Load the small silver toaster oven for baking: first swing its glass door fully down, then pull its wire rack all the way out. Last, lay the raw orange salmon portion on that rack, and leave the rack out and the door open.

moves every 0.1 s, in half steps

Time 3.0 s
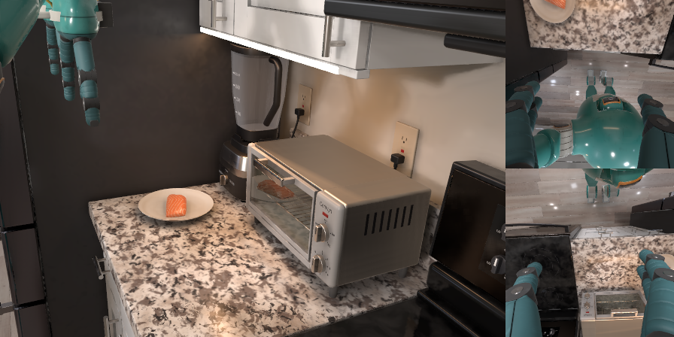C520 R444539419500600501455499590126t500425646i512574647m488574647e437518354 L415541478500600500545500410126t500575645i512426647m488426647e361520514

Rt500501500i500499500m500499500 Lt500499500i500501500m500501500
R507504505502500498500t500509500i500491500m500491500 L504502501500498498500t500491500i500509500m500509500
R517508513503500495500t500512500i500488500m500488500 L512506499500494498500t500488500i500512500m500512500
R536516525505500493500t500511500i500489500m500489500 L526512498499488494500t500489500i500511500m500511500
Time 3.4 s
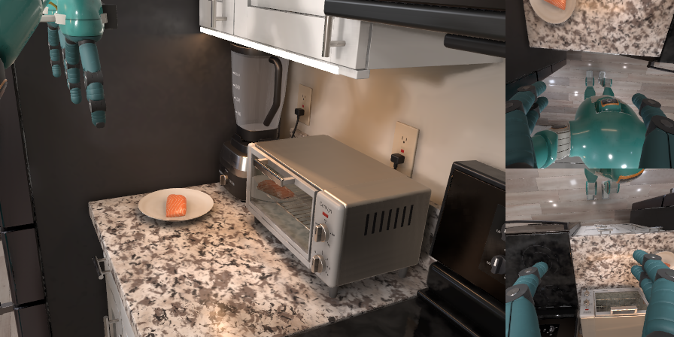C520 R447540421503600503455499589111t500435646i512563647m488563647e438519354 L417542478501600499548499412112t500565646i512436647m488436647e361520514

R558526538510500490500t500508499i500490499m500490499 L545520498495482489500t500492500i500511500m500511500
R572532547511500485500t500506500i500489500m500489500 L559526497495476487500t500493500i500511500m500511500
R577536552513500483500t500506500i500489500m500489500 L567530497495472485500t500494500i500511500m500511500e524512505
R578536554513498483500t500506500i500488500m500488500 L571532496494468481500t500494500i500511500m500511500e526516506
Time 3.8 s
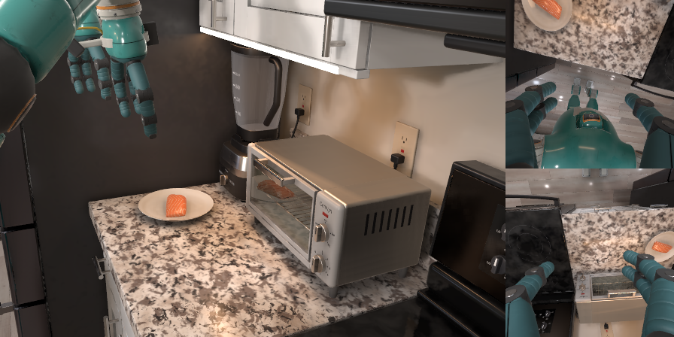C520 R463548431513598511455496589091t500443646i512551647m488551647e442522358 L430548477512599497563489423091t500557646i512449647m488449647e365522515

R580536554513498483500t500507500i500489500m500489500 L573532496494468481500t500494500i500511500m500511500
R580536554515500482500t500508500i500489500m500489500 L573534496496468480500t500493500i500511500m500511500e527514502
R578534554515500482500t500508500i500488500m500488500 L572532494496468480500t500492500i500511500m500511500e530518504
R578536554515500482500t500509500i500488500m500488500 L572532494494470481500t500491500i500512500m500512500
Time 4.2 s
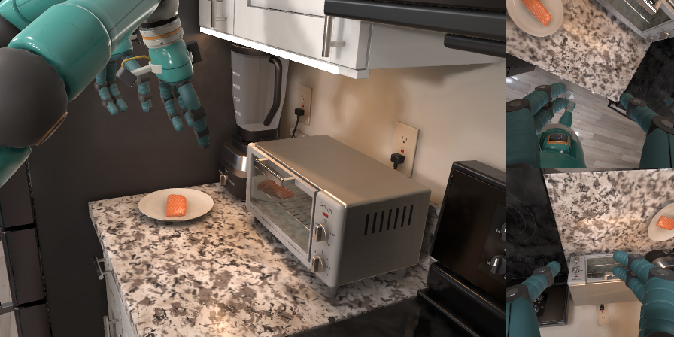C520 R481556444526595520454493589068t500452646i512537647m488537647e447526364 L447555476527596498578477442070t500548646i512462647m488462647e372526515

R578538554515500482500t500509500i500489500m500489500e520518524 L573534496494470481500t500491500i500510500m500510500
R580534554515500482500t500509500i500495500m500495500e518518525 L571532498494468481500t500491500i500505500m500505500
R577536552513500483500t500511500i500496500m500496500e519522529 L568532501494468483500t500491500i500503500m500503500
R577538552513500483500t500512500 L567534508494468483500t500493500
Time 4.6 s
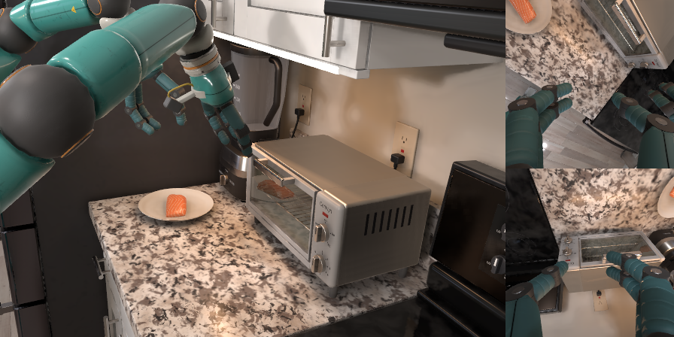C520 R499563456537588529453491588049t500464646i512530647m488530647e452531370 L463563476540592502586464463052t500538646i512469647m488469647e378528513

R580536554515498482500t500503499i500495499m500495499 L565532514494468481500t500493498i500508498m500508498
R580538554515498482500t500511497i500489497m500489497 L560534521494470481500t500496500i500501500m500501500
R578536554515500482500t500504499i500497499m500497499 L557534524496470480500t500494499i500504499m500504499
R578536556515500482500t500511498i500495499m500495499 L555534527496468480500t500498500i500497500m500497500
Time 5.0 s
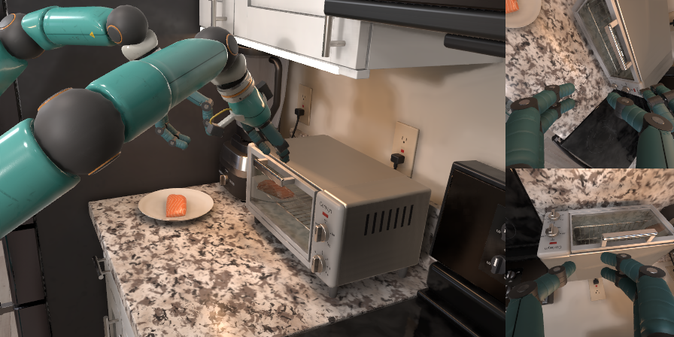C520 R517571468548579538451488587033t500473644i512523645m488523645e457538378 L477570481551586509586450486041t500531645i512473646m488473646e382530512

R578536554515500482500t500498501i500506501m500506501 L555532527494468481500t500499500i500498500m500498500
R575536551513500485500i500505501m500505501 L556532529494468483500
R570536548511500485500 L556534529494468483500
R556536539508500488500t500498501 L555534527494468481500
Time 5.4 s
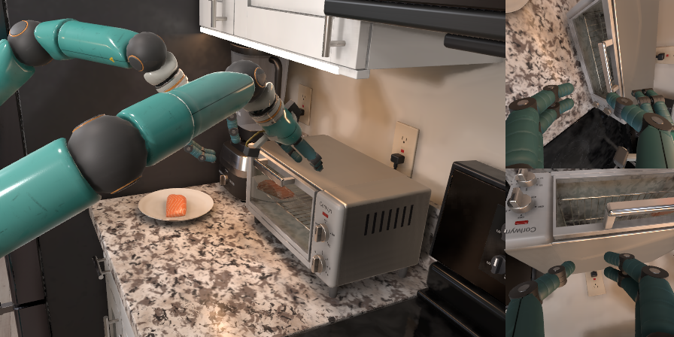C520 R534579479556570544450487585039t500471645i512527646m488527646e460548390 L490577488559579519579439510043t500531645i512471646m488471646e388533510

R538532524505500493500 L557532526494470481500e528512479
R523526513503500497500 L553530525496472482500
R513522505 L546528523497474484500
R505516503 L536522516497478488500
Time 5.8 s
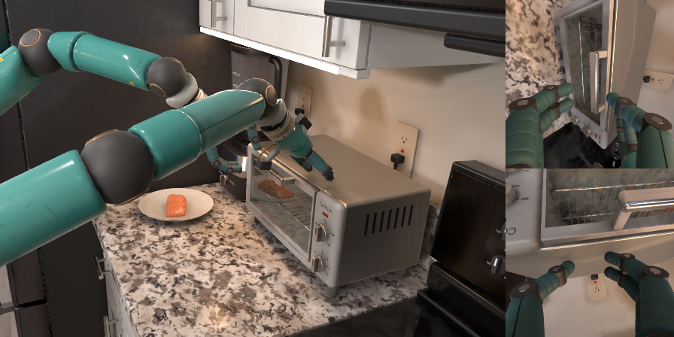C520 R538585481557568545449486585040t500471646i512527646m488527646e462555395 L501583493563572529567431527043t500531645i512471646m488471646e395537505

R502510502 L525514511498486492500
L512508506499494496500
R500504500 L503502503500498498500
hold
hold
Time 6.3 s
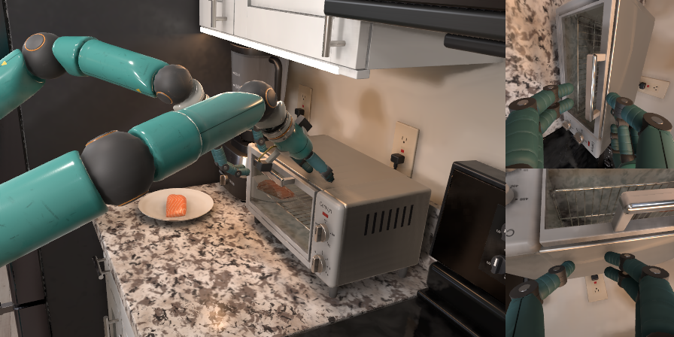C520 R539585481558568545449486585039t500471646i512528646m488527646e462555395 L503585494564571531563429531043t500531645i512471646m488471646e397538503

R500506502 L502502502
R502510502i500501501 L512514510
R503516503 L522528518500498500500
R505522503 L522538518
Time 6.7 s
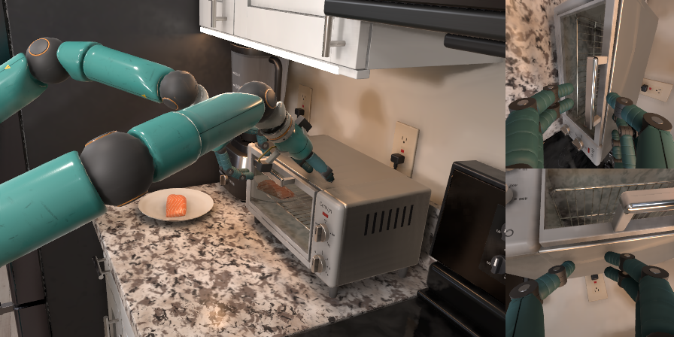C520 R539585481558567546449486585039t500471645i512528646m488527646e462555395 L506589497563571532563429532043t500531645i512471646m488471646e399541503

R507526505 L519540512
R507530505 L512540508
R505532505 L505536503
R505532503 L498524498
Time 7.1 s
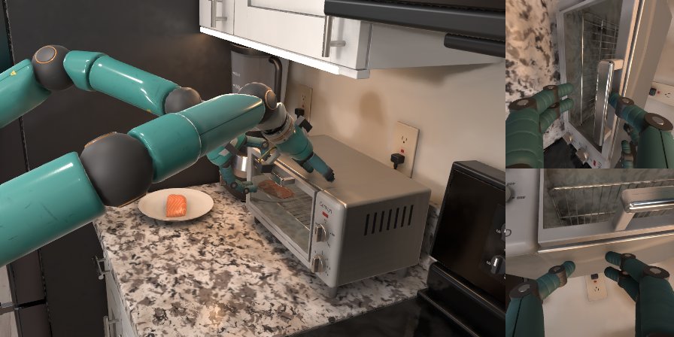C520 R539585482559567546449486585039t500472645i512529646m488527646e462556395 L508596497564570532563429531047t500535646i512471646m488471646e402544504

Rt500498501 L491516496
L486512493t500495499
L484510491t500491499
L481510490t500486498
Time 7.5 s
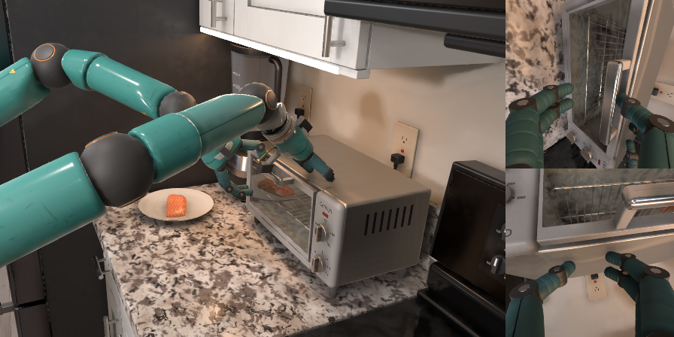C520 R539585482559567546449486585039t500472645i512529646m488527646e462556395 L505598496564570532563429532053t500541646i512471646m488471646e401544505

L479510488500500498500t500482498e486482501
Rt500497501i500499501 Lt500486498
L500500500
hold
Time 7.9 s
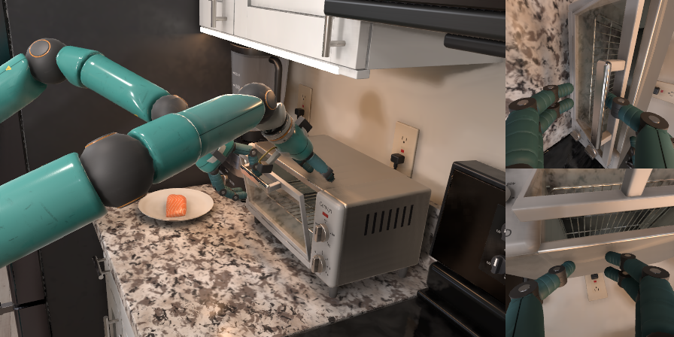C520 R539585482559567546449486585039t500472645i512528646m488527646e462556395 L502598495565569532562428532037t500525644i512471646m488471646e399541505

Rt500497501 Lt500498500
Lt500500501
Rt500497501i500499501 Lt500502500
L507502503t500503500
Rt500496501 L509502504t500504500
Lt500504500
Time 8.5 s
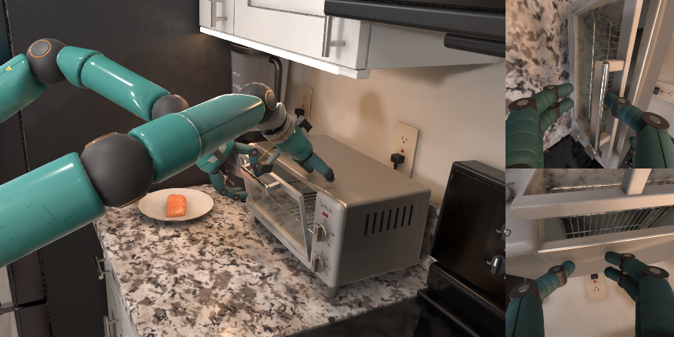C520 R539585482559567546449486585039t500471645i512528646m488527646e462556395 L503598495564569532562428532040t500527645i512471646m488471646e399542505

Lt500503500
Lt500503501
R507532503t500496502 Lt500503501
L496506499502500500500t500503501
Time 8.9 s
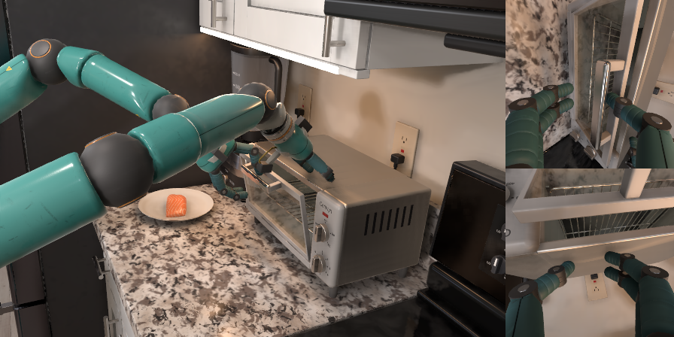C520 R539585482559567546449486585040t500471645i512528646m488527646e462556395 L503598495564569532562428532043t500530645i512471646m488471646e399542505

L475516487503500497500
L458526479505500493500t500501500
L449536474504500491500t500499499
Ri500500501 L449540474504500491500t500498499
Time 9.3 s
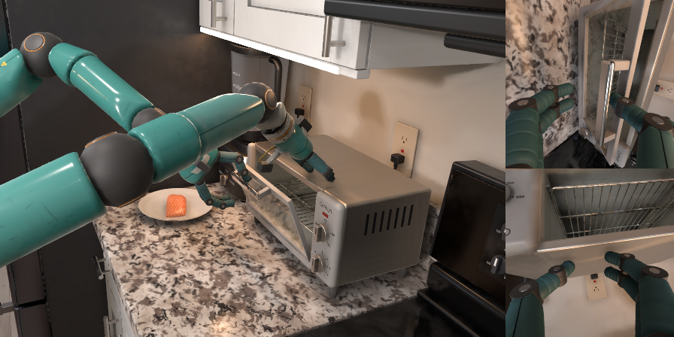C520 R539585482559567546449486585040t500471646i512528647m488527646e462556395 L494603491568565534558424529046t500533646i512471646m488471646e395538506

L454538476503500493500e492490500
L460522478501500496500t500499500i500504500m500504500e491486496
L467488483t500501500
L488458494t500501500i500504500m500504500
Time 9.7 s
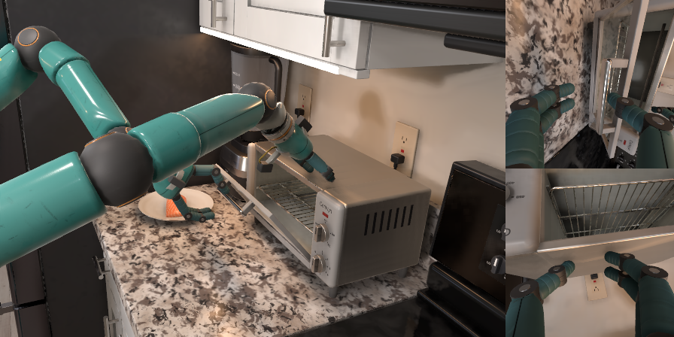C520 R539585482559567546449486585040t500471646i512528647m488527646e462556395 L484606486571561535554421528042t500532645i512473646m488473646e392535506

Rt500496501 L525434513i500504500m500504500
L556424529i500504500m500504500
L572428537i500504500m500504500e510500488
L571454535t500499500i500501500m500501500
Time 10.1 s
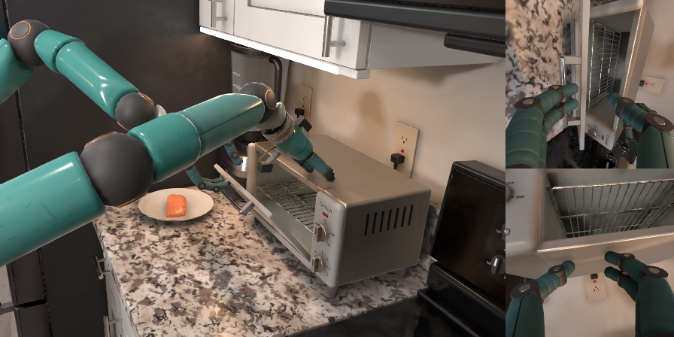C520 R539585482559567546449486585040t500471646i512528647m488527646e462556395 L493590490570562535555421528039t500533645i512477646m488477646e391533505

L553502525t500489498i500506498m500506498
Rt500496500i500501500 L525546513t500495500i500502500m500502500
L495572497t500492501i500499501m500499501
L474584485t500491498i500507499m500507499
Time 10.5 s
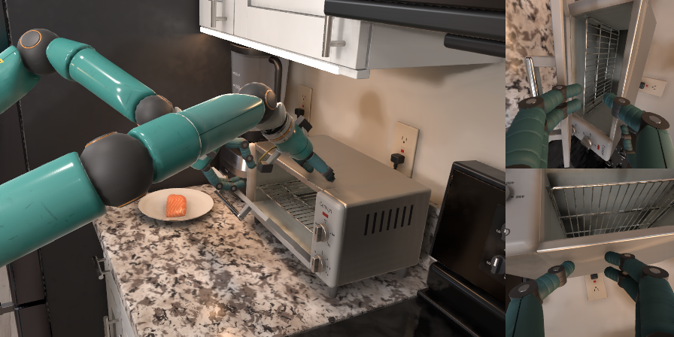C520 R539585482559567546449486585040t500471645i512528646m488527646e462556395 L498596493570562535555421528028t500527645i512481646m488481646e395537505

L468588485t500480493i500515495m500515495e509512502
L475578487t500478490i500519493m500519493e512512497
Ri500501501 L484562491t500504502i500493502m500493502
Rt500502500i500498500m500498500 L488548494t500512506i500485505m500484505
